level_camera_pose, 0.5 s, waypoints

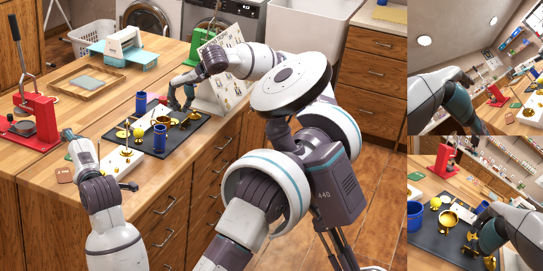R -10 973 1862, 0 100 1, -87 0 49, 12, tips 22 42 152, 33 74 153, 9 74 153. L -285 858 1271, -38 66 65, 33 75 -57, 119, tips 21 14 152, 30 -130 154, 6 -130 154. Base. Camera 1081, 4 51 86, 100 -8 0
R498743716500600501413500549012t500500500i500500500m500500500 L429714568462566565533575443119t500500500i500500500m500500500 B500500500

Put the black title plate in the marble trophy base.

R503751723500600501412500547019t500496501i500504501m500504501
